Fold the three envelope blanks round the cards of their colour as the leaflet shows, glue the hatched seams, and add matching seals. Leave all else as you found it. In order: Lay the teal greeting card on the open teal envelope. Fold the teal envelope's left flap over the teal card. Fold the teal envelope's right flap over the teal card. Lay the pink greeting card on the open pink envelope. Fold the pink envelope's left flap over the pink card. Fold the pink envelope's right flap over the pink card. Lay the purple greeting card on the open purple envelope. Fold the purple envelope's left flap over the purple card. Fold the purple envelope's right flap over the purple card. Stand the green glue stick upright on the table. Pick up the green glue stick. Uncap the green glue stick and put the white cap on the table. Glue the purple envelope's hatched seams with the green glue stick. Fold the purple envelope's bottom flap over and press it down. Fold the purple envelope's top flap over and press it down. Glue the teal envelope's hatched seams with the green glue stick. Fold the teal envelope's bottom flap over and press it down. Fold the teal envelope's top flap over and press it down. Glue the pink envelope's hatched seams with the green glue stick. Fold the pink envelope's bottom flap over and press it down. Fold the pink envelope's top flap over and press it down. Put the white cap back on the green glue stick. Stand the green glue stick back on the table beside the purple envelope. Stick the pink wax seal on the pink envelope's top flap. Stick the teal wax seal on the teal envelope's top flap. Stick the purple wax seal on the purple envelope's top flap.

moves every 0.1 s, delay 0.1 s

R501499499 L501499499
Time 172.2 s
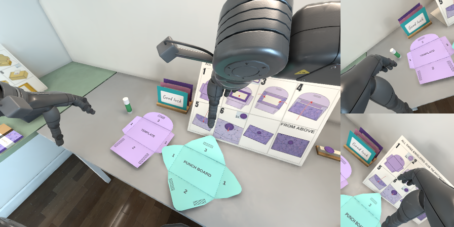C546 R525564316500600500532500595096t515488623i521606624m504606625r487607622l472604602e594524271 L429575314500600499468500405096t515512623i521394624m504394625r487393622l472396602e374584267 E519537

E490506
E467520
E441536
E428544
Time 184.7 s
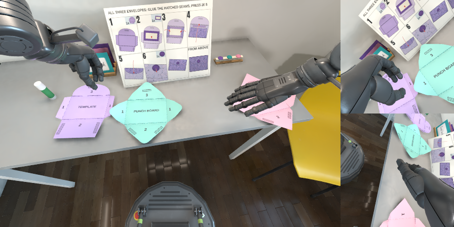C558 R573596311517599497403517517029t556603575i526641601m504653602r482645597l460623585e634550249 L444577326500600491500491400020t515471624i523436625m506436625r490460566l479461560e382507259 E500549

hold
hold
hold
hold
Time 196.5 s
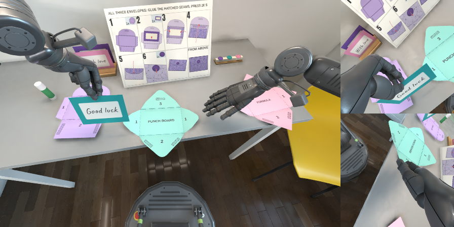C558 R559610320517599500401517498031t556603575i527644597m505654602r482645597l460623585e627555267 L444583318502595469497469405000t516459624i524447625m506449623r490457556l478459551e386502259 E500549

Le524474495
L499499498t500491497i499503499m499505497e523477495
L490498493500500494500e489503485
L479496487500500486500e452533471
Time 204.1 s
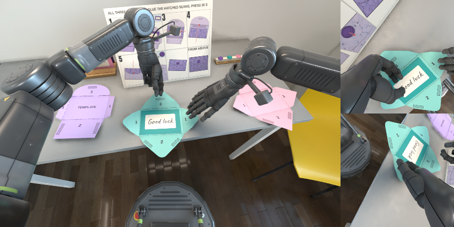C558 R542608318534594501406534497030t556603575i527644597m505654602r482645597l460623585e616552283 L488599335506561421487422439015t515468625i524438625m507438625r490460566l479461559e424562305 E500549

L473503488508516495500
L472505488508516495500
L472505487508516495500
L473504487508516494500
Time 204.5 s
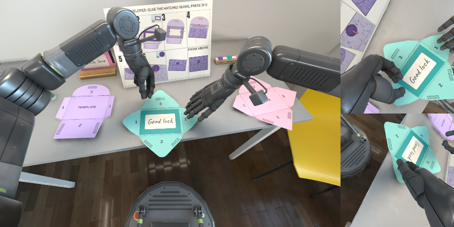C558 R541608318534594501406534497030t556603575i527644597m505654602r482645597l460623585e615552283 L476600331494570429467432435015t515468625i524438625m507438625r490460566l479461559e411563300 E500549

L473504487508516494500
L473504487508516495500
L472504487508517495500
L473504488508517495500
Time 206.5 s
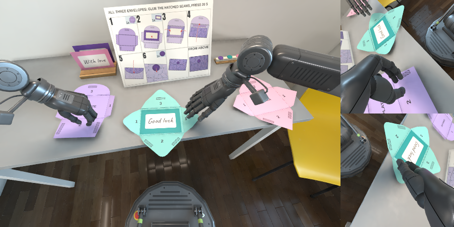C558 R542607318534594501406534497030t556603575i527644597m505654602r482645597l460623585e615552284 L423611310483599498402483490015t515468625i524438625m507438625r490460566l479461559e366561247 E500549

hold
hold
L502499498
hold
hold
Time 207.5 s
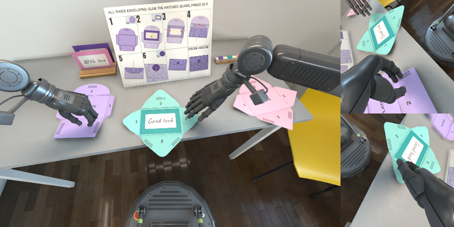C558 R542607318534594501406534497030t556603575i527644597m505654602r482645597l460623585e615552284 L423611310483598498402483490019t523466625i525431626m507435626r490460567l479461560e366561248 E500549

Lt522445457i500448474m498433479r492404531l482437538
Lt498455463i499472479r494405497l481423514
Lt492475478i500488489m498485488r498442477l485439489
Lt493490491i501494494m499490491l497471482
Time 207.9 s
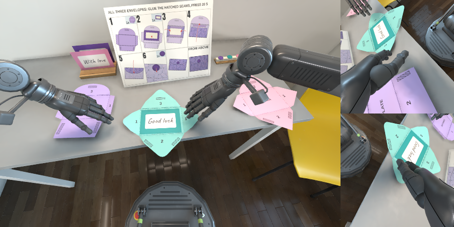C558 R542607318534594501406534497030t556603575i527644597m505654602r482645597l460623585e615552284 L423611310483598498402483490033t567408583i526363603m505357612r482375613l463407604e366561248 E500549

Lt493496498m499493492r500495495l500489490
Lm500495495l501495494
Lm500497496r500499499l500497496
Lm500497497l500498497
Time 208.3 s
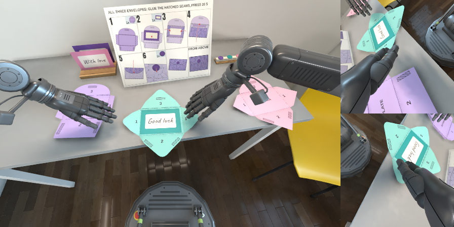C558 R542607318534594501406534497030t556603575i527644597m505654602r482645597l460623585e615552284 L423611310483598498402483490029t557397574i527357597m504348604r482355598l460378587e366561248 E500549

Ll500499498
Lm500498497
R494503499 L501503500501501500500m500500499
R482512498 L502512500m500501501
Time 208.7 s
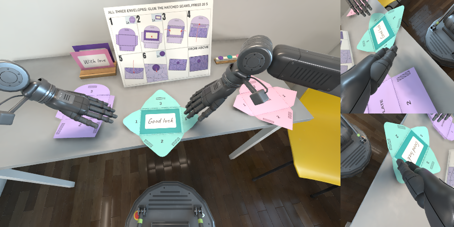C558 R541607318534594501406534497030t556603575i527644597m505654602r482645597l460623585e615552284 L423611310483598498402483490030t555396574i527357597m504346601r482355598l460379587e366561248 E500549

R477520498 L502518500
R484522499 L502518500
R494519499500500500500 L503514500
R502515499e499504500 L504512499
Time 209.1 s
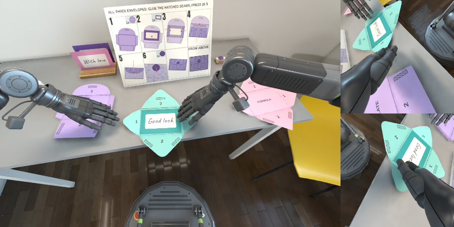C558 R534615318534594501406534497030t556603575i527644597m505654602r482645597l460623585e610555288 L424618311483599499402483490030t555396574i527357597m504346602r482355598l460379587e366562248 E500549

R505510499 L507509499
Rm499500500 L512504500
Rm499499501 L515499500
R501502499 L512494500
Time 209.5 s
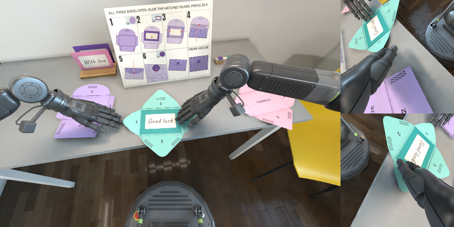C558 R534619318533594501406533497032t556603575i527644597m505656598r482645597l460623585e610557288 L426623311483599499402483490030t555396574i527357597m504347602r482355598l460379587e367565250 E500549

Rm500497503 L512489500
Rm500495505 L518485500
Rm500495506 L524484501500500502500
Rm500496505 L526485501500500505500
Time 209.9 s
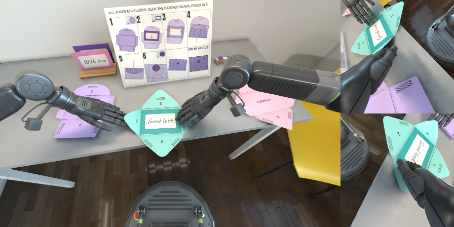C558 R534619318532595501405532497032t556603575i527644597m505656598r482645597l460623585e611557288 L433619311483599499402483490030t555396574i527357597m504347602r482355598l460379587e368566253 E500549

L526489501500500506500e513503527
Rm499495506 L528495501500500508500
L523501501499500509500
Rm499494507 L510505500499500508500
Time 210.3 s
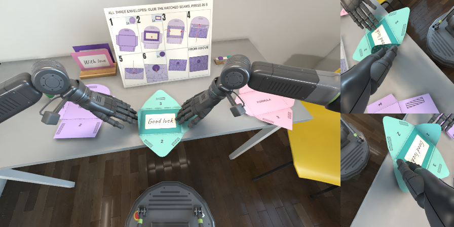C558 R534619318532595501405532497032t556603575i527644597m505656599r482645597l460623585e611557288 L443615312474596498404474490030t555396574i527357597m504347602r482355598l460379587e374568265 E500549

L499506499500500505500
Rm499493508 L496504498500500502500
Rm499493508 L496504499
Rm499492509 L496506499
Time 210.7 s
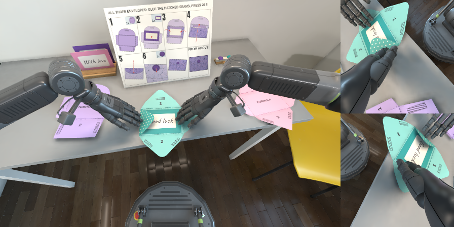C558 R534619318532595501405532497031t556603575i527644597m504655599r482645597l460623585e611557288 L445617312466594497406466491030t555396574i527357597m504346602r482355598l460378587e377570269 E500549

Rm500492509 L497506499
L499504499m500501501
Rm500492509
hold
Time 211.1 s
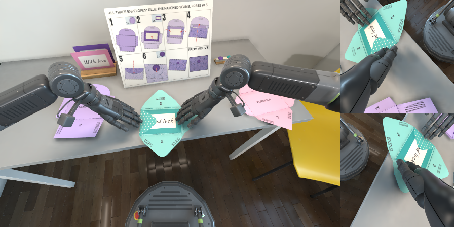C558 R534619318532595501405532497031t556603575i527644597m504654601r482645597l460623585e611557288 L444619312467594498406467491031t555396574i527357597m504344599r482355598l460378587e376570268 E500549

Rm500492509 Lm500504504
R501499499 Lm500505505
R496494499
R494488499m500493507 Lm500504504
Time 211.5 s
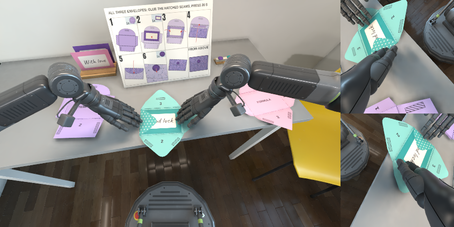C558 R534619318532595501405532497030t556603575i527644597m504653603r482645597l460623585e611557288 L444619312468595498406468491031t555396574i527357597m504345599r482355598l460378587e376570267 E500549

R495483499m500493506 Lm500506507
R506483499500500500500m500501498 Lm500507508
R525488500500500504500m500506494
R541495502500500507500m500507493 Lm500505506
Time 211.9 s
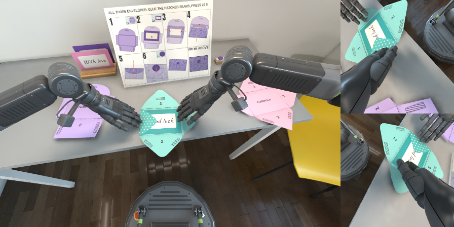C558 R535613318532595501405532497027t556603575i527644597m504647608r482645597l460623585e610555289 L444619312468595498406468491030t555396574i527357597m505345600r482355598l460378587e376570267 E500549

R545503502500500508500m500505495 Lm500505506
R544509502500500507500e526503466 L499501499m500505506
R541513502499500506500 Lm500505507
R532515502499500505500
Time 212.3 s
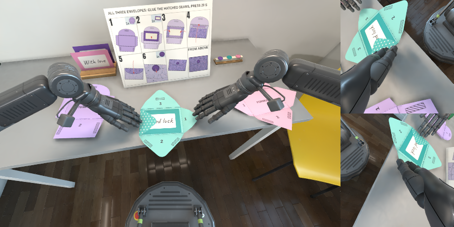C558 R552615319522598501402522497030t556603575i527644597m504653602r482645597l460623585e622556274 L444619312468595498406468491030t555396574i527357597m504346601r482355598l460378587e375570267 E500549

R516519501500500503500 Lm500506507
R500518500
R488509498
R484500498 Lm500504505
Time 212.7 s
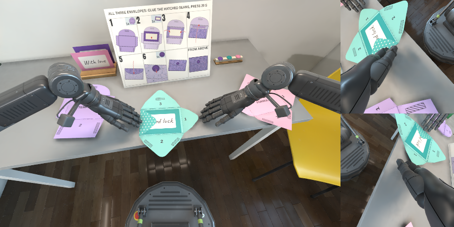C558 R557623320517598500402517497030t556603575i527644597m504653602r482645597l460623585e626559269 L444619312468595498406468491030t555396574i527357597m504346602r482355598l460378586e375570267 E500549

R487494498 Lm500504504
R488489499
R482485498 Lm499506506
R476484498500500499500 Lm499505505
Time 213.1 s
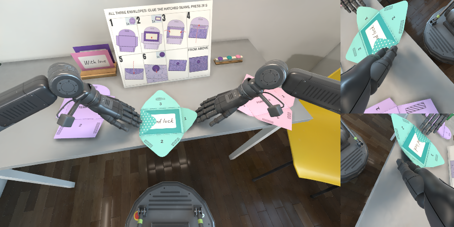C558 R552620319518598500402518497030t556603575i527644597m504653602r482645597l460623585e624559272 L444619312468595498406468491029t555396574i527357597m505347603r482355598l460378586e375570267 E500549

R475486498500500496500e487492520 Lm500504504
R474490498500500493500e484490523 Lm500504503
R472495497500500492500 Lm500503502
R477500498501500492500 Lm500503502
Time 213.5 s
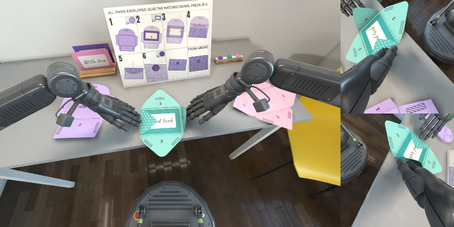C558 R541615318525597500403525497030t556603575i527644597m504653602r482645597l460623585e618556280 L444619312469595498405469491029t555396574i527357597m505348604r482355598l460377586e375570267 E500549

R490505499501500492500 Lm499503501
R501506499500500494500 Lm499502500
R505505499 Lm499501499l500499498
R505504499 Lm500503501
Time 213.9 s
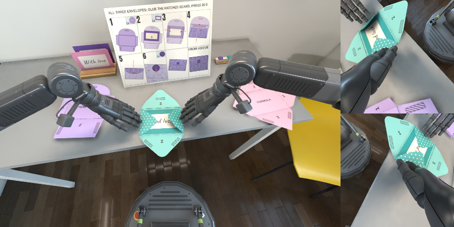C558 R538617318534594500406534497030t556603575i527644597m504654602r482645597l460623585e612555286 L444619312468595498406468491030t555396574i527357597m504346600r482355598l460377586e376570267 E500549

R505506500
R504509500m500499501 L499503499
R503512499 L499508499m500504504
R502512498 L499510499m500504505
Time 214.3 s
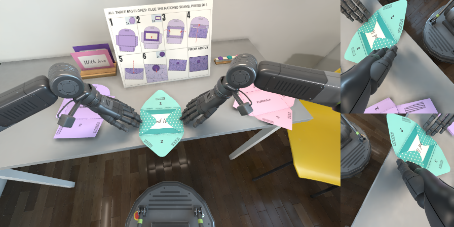C558 R539619319533594501406533497032t556603575i527644597m505657598r482645597l460623585e613557286 L444620312467595498406467491030t555396574i527357597m504345597r482355598l460378587e376570267 E500549

R501510499 Lm500505506
Lm500505507
Rm499495506 Lm500505508
R500507499m499494507 Lm500506508
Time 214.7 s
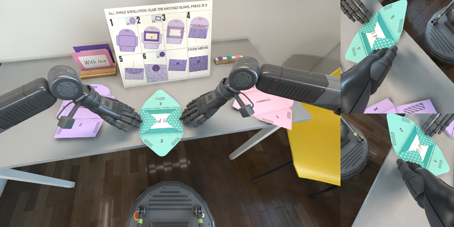C558 R539621319529596502404530498032t556603575i527644597m505657597r482645597l460623585e614558285 L444621313470595499405470490031t555396574i527357597m505345597r482355598l460378587e375571267 E500549

L500506499m499506508
Lm499506508
Rm499494508 Lm499506509
Lm499507509
Rm498493509
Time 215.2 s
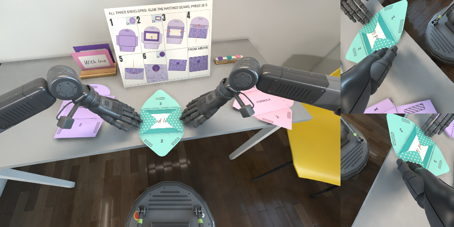C558 R539621319529596502404529498032t556603575i527644597m505657597r482645597l460623585e615558284 L444621313471596499405471490031t555396574i527357597m504345599r482355598l460378587e375571266 E500549

Rm498491511 Lm499508510
Rm498490512 Lm500508510
Rm498490512
R500505499m498491510 L500505499
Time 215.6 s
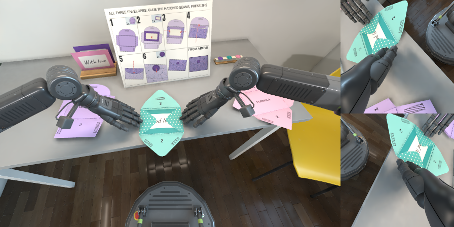C558 R539620319528596502404529498032t556603575i527644597m504656599r482645597l460623585e615558284 L444620313471596499405472490030t555396574i527357597m504345601r482355598l460378587e375571266 E500549

R499500499 L501500499m500508509
R497496499m499490511 L502497500m500508509
R496494500m500492508 L504495500m500507507
R498487500m500492508 L502487499
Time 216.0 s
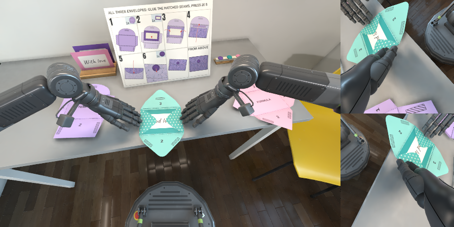C558 R538618318531595501405531497030t556603575i527644597m504652604r482645597l460623585e614557285 L445618312470595498405470490029t555396574i527357597m504349605r482355598l460378587e375570267 E500549

R503473500m500492507 L497473498
R511461499m500499500e505479496 L490462498m500498498
R520460499m501506493 L480461497500500502500m500493492
R521471500m501508492 L479471497m500492492
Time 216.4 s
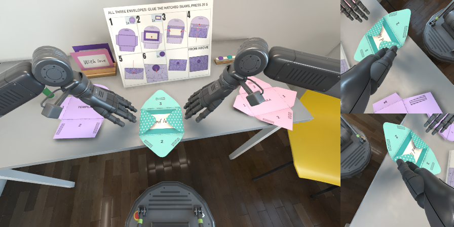C558 R541606318534594501406534497026t556603575i527644597m504645610r482645597l460623585e614552284 L442607312467594498406467491025t555396574i527357597m504356612r482355598l460378587e376567268 E500549

R512486500 L489485498m500494493
Rm500503497 Lm500495494
hold
Lm500496495
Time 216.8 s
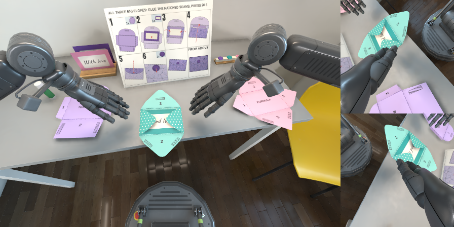C558 R545601319534594501406534497030t556603575i527644597m504653602r482645597l460623585e617549282 L438601311466594497406466491028t555396574i527357597m504351607r482355598l460378587e373563266 E500549

hold
Ll500499499
Lt509506504i499504505m500498498r500501501
Lt523530518i498514514m501506505r501521516l500504504
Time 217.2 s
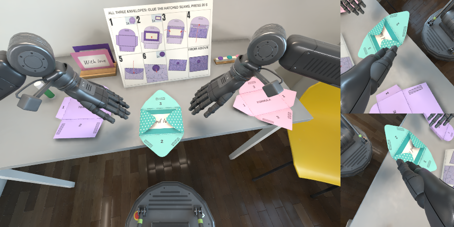C558 R545601318534594501406534497030t556603575i527644597m504653602r482645597l460623585e617549282 L438601311466594497407466491028t555396574i527357597m504350606r482355598l460378586e373563266 E500549

Lt516560537i498524521m502521514r504568521l505537519
Lt485584545i498531521m502535518r507597489l514573505
Lt446587533m501533513r506580454l517575473
Lt444562515i499514507m501521506l509546459
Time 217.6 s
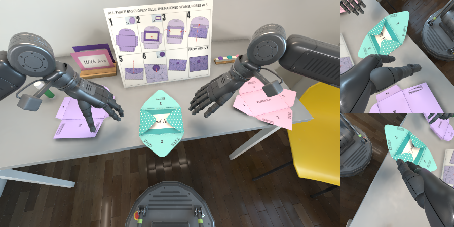C558 R545601319534594501406534497030t556603575i527644597m504653602r482645597l460623585e617549282 L438601311466594497407466491068t566465617i525386621m506377622r487441608l473433602e373563266 E500549

Lt466534500m500511501l505512469
Lt487513497r501501493l504501490
R503499499 L500499500500499500500t493498500i500502501m500505500r500499495l502500495
R517495495501503503500 L501495502501493499500t495489501i500508501m500509500
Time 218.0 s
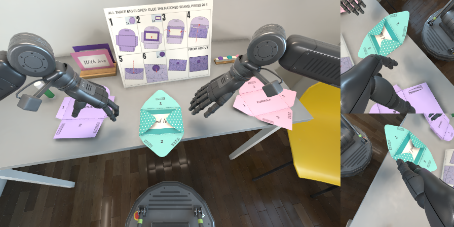C558 R545601319534594501406534497030t556603575i527644597m504653602r482645597l460623585e617549282 L438601311466594497407466491096t519512623i524394624m506393625r490461569l478462563e373563266 E500549

R535491489501507506500 L503491504502487498500t497490501i500512501m500512500
R545489486501509507500 L504488504503484498500t499489500i500511500m500512500l500500499
R546489486500509508500 L504488504503482498500t500490500m500512500
R545489487500509508500 L503489506503482497500t500490500i500507499m500512500
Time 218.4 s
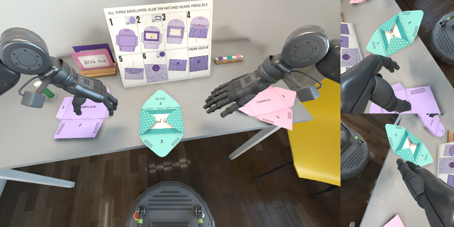C558 R560598314526597499404526507030t556603575i527644597m504653602r482645597l460623585e627550268 L439598313469595494409468472076t515498625i524408626m506407625r490459566l479461560e373562265 E500549

R543490487500509507500 L502490506503482497500t500488500i500511500m500512500
R527493491500506504500 L502489505503482498500t500489500i500512500m500512500
R510497496 L502489505502483498500t500490500i500512500m500512500e499493500
R500499500 L502489506502483497500t500491500i500512500m500512500
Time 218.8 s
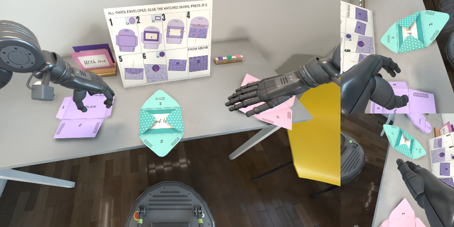C558 R574595310517599497403517517030t556603575i527644597m504653602r482645597l460623585e635550250 L440593316475596490420473447049t515485625i524419625m506422625r490459566l478461560e372561265 E500549

L502490505503483497500t500491500i500512500m500512500
L502489505503483498500t500490500i500511500m500505500
L502488505503482498500t500496500i500506500m500505500
L503488505503482497500t500495500i500504500m500502500
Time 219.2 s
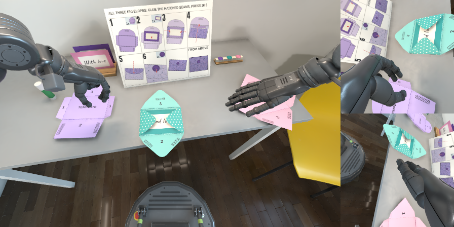C558 R574595310517598497403518517030t556603575i527644597m504653602r482645597l460623585e635550249 L441589318481597488435478427025t515474625i524434626m506433625r490459566l478461560e372559265 E500549

L503489504503483497500t500496499i500502499m500504499l501500499
L502489504503483498500t500498500i500501500m500501500l501500500
L502489505503482498500
R500499499 L503489505503482497500
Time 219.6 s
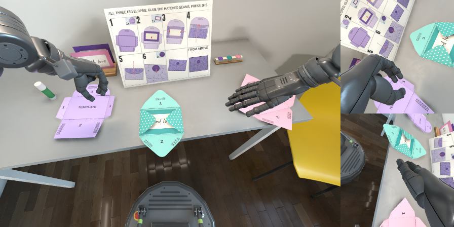C558 R574595310518598497403518517030t556603575i527644597m504653602r482645597l460623585e635550250 L443585321488599488456484412019t515471625i524436625m506436625r490459566l479461560e373558267 E500549

L503489504502483497500
L502489504502483498500
L502488504503482498500
L502488504503482498500
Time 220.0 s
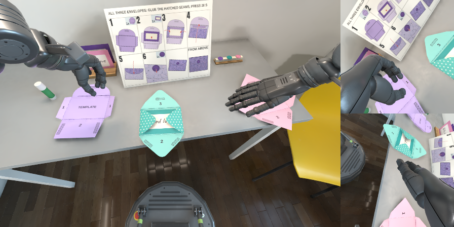C558 R574595310518598497403518517030t556603575i527644597m504653602r482645597l460623585e635550250 L444580323495599489480489403020t515471625i524436626m506436625r490459566l479461560e375557271 E500549

L502489504503483498500
L502493503502489499500
hold
hold
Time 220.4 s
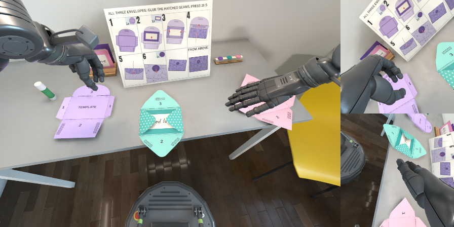C558 R574595310517598497403518517030t556603575i527644597m504653602r482645597l460623585e635550249 L445577325500600492500492400020t515471625i524436626m506436625r490459566l479461560e378556275 E500549

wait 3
R499499499 L499500499
hold
hold
L499499499
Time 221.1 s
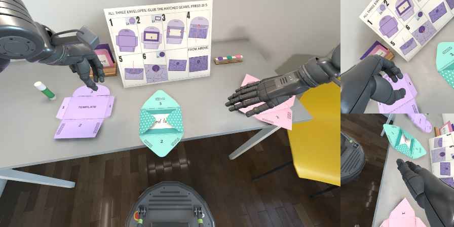C558 R574595310517598497403518517030t556603575i527644597m504653602r482645597l460623585e635550250 L445577325499600492500492400020t515471625i524436626m506436625r490459566l479461560e378556275 E500549

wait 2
B507505506
B517512514
B524518520
L496503504499500499500 B523517519
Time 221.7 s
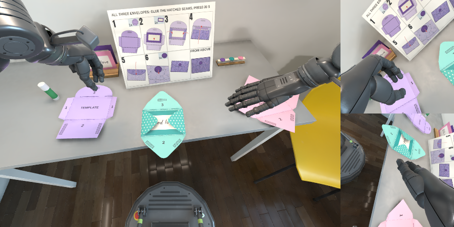C558 R573595311517599497403517517030t556603575i527644597m504653602r482645597l460623585e633550251 L445576326499600493500493400020t515471625i524436626m506436625r490459566l479461560e376556276 E500549

R498499502 B513510511
hold
L505494492
hold
